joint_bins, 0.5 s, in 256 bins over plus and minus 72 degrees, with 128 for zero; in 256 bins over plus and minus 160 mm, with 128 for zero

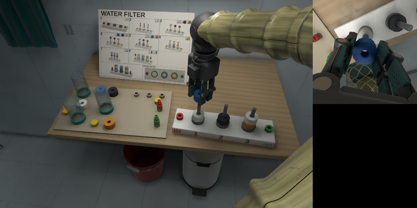R joints 138 34 37 103 -54 -65 74, 738 -216 169, 0 1 -100, -53 -85 -1, 39. Torso joints 583. Base. Camera 159 -322 722, 63 29 -72, 36 -93 -6

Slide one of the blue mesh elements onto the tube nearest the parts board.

127 127 127 129 127 131 129 82 128 128 128 128
